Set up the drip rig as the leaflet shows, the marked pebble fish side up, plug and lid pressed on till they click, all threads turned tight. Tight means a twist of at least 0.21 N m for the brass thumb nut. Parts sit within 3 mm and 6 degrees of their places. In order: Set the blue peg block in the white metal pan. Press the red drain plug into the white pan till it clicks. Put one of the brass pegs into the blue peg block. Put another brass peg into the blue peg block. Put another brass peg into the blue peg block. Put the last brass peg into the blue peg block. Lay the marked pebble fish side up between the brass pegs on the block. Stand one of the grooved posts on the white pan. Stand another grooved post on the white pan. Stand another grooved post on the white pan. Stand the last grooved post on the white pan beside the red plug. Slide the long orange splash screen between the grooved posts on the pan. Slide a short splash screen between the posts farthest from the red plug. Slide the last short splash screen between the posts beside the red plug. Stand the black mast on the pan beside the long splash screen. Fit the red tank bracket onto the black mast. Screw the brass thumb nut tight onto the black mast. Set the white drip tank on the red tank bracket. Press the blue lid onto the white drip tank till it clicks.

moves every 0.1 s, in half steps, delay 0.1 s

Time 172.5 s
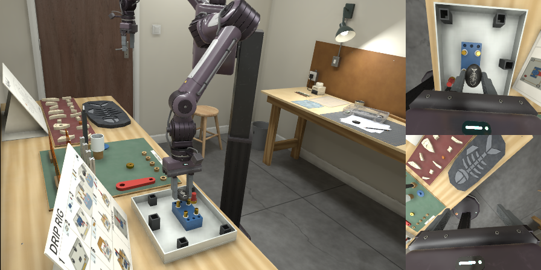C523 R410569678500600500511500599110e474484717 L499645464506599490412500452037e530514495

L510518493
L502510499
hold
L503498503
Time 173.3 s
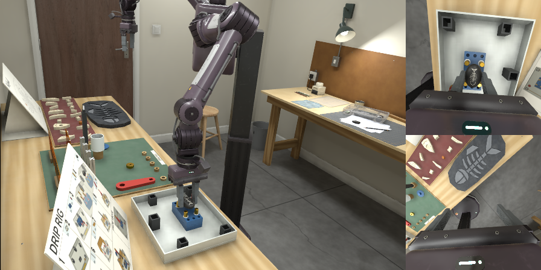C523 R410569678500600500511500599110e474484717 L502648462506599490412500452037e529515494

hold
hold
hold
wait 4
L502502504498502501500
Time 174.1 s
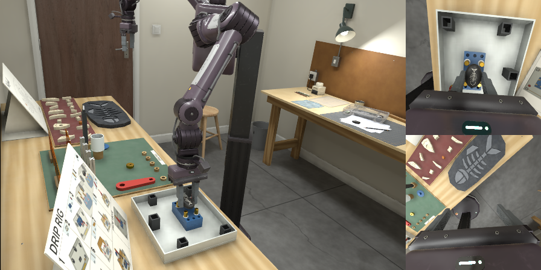C523 R410569678500600500511500599110e474484717 L501648462506599490412500452037e529515494

L502504504
L501504502500502500500
L503506501
L503508501
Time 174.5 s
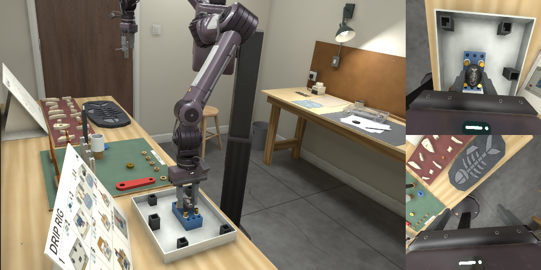C523 R410569678500600500511500599110e474484717 L501650462506599490412500453037e528516494

L503508501
L503508501
L501508502
L502506504
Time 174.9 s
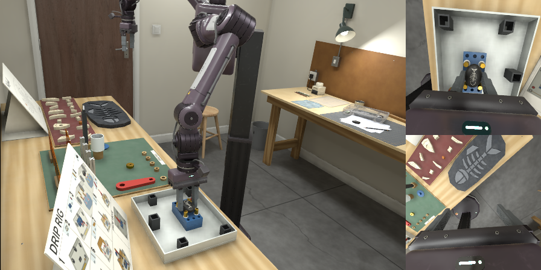C523 R410569678500600500511500599110e474484717 L501652462506599490412500453037e526517493

hold
L503500501
hold
hold
L503498501500500500518
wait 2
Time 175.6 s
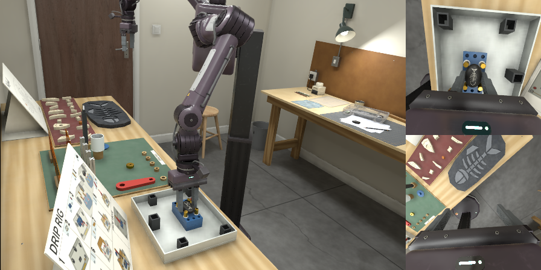C523 R410569678500600500511500599110e474484717 L501653462506599490412500453037e526518493

hold
hold
hold
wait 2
L497480503
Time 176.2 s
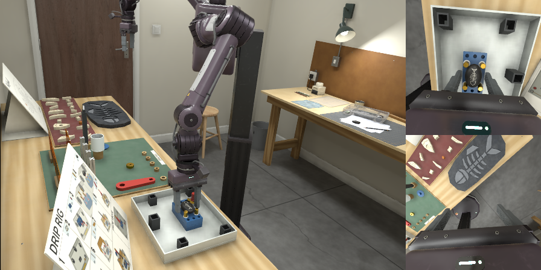C523 R410569678500600500511500599110e474484717 L502653462506599490412500453055e526518493

L489462505500500500475
L469456513
L442456522501500502500
L419460530503500503500
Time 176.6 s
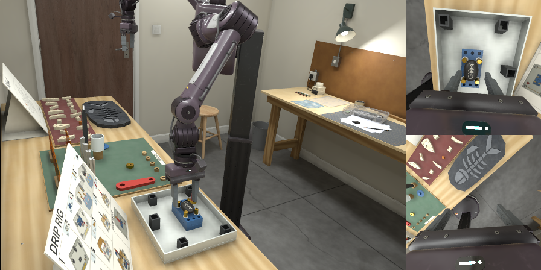C523 R411569678500600500511500599110e474484717 L496645464506599490412500453042e528514494

L409466532e482514493
L404470536505500502500
L404470534
L406468535503500503500
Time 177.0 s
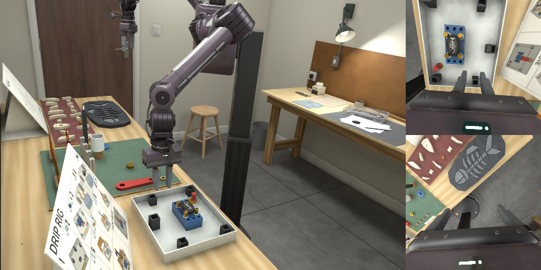C523 R410569678500600500511500599110e474485717 L475638470504600493412500453030e523517493

L406468535503500503500
L406468535505500502500
L404468536505498502500
L404470534503498503500
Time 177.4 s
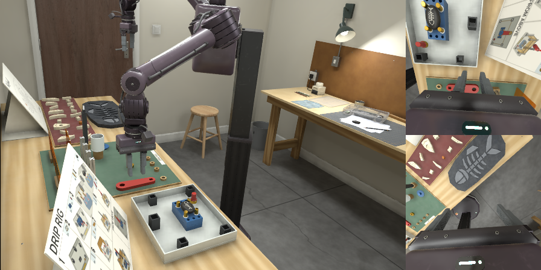C523 R410569679500600500511500599110e474485717 L454631478502600496412500453030e513522490

L404470534503500503500
L406470535503500503500
L410472534503500503500
L424480530
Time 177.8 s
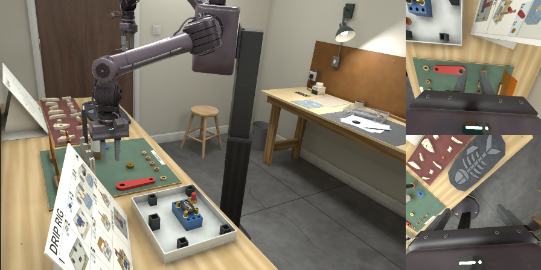C523 R410569678500600500511500599110e474485717 L432625485500600499412500452030e499528490

L440492523
L465506515
L487512505
L499508503
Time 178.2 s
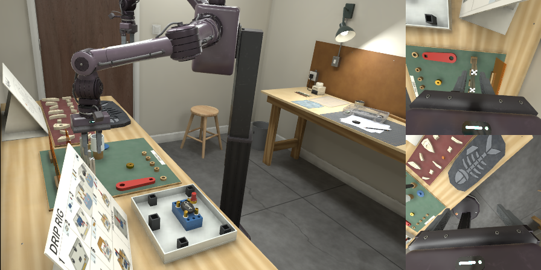C523 R410569679500600500511500599110e474485717 L421625489500600499412500452030e491532491

hold
hold
hold
L503520501
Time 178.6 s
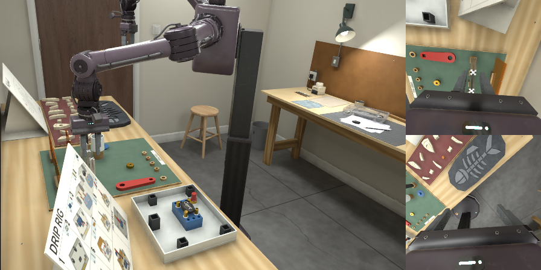C523 R410569678500600500511500599110e474485717 L421625489500600499412500452030e490532491

L503542501
L503556501
L503558501
L503546501
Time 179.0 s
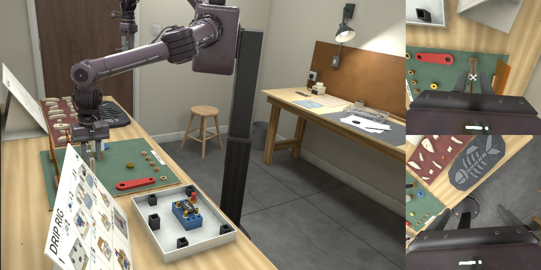C523 R410569678500600500511500599110e474485717 L420635489500600499412500452030e487535492

L503528503501500502500
L503512503e486500502
hold
L501496502
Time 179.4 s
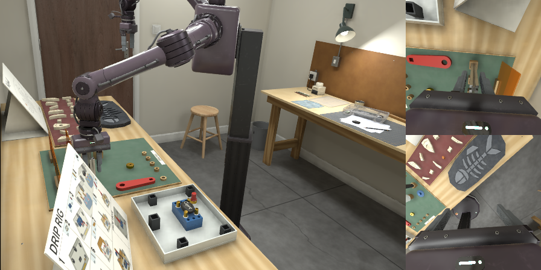C523 R410569678500600500511500599110e474484717 L421641489500600500412500452030e486535493

L505500502500500500470
L503498501
hold
hold
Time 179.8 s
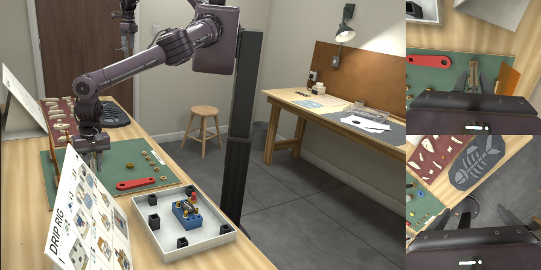C523 R410569678500600500511500599110e474485717 L421641489500600500412500452019e486535493

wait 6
L502496504
hold
hold
hold
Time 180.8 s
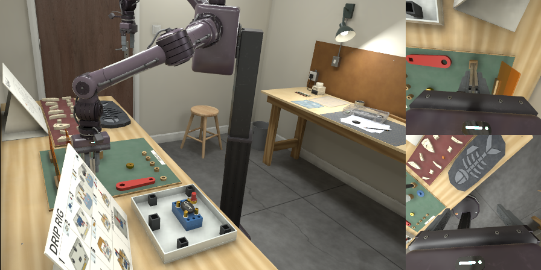C523 R410569678500600500511500599110e474485717 L420641489500600500412500452016e486535493

L503480501
L503462501
L512454497
L525454492
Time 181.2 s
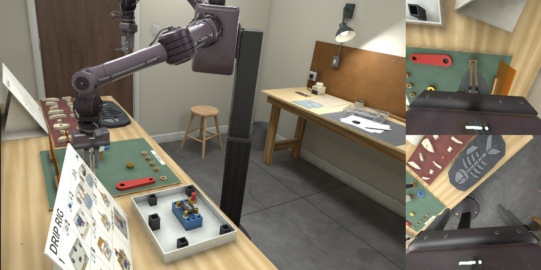C523 R410569678500600500511500599110e474485717 L421635488499600500412499452016e489533492

L551462481
L574474469
L590486462
L600492458
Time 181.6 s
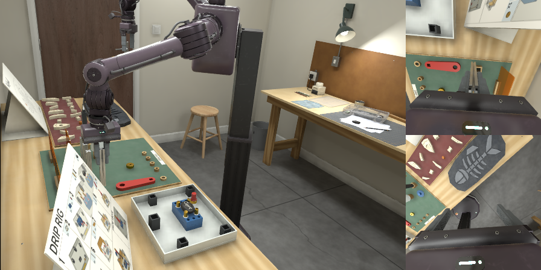C523 R410569678500600500511500599110e474485717 L435629482499600500412499452016e502527490

L598494454
L595494453
L594492450
L592494446e552476511
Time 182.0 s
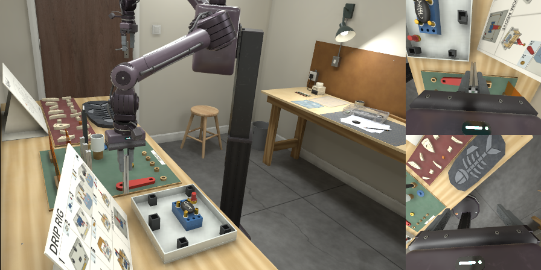C523 R410569678500600500511500599110e474485717 L457628471499600500412500452016e517519491

L589494439500498500500e543484510
L586492436
L582492431
L578494428
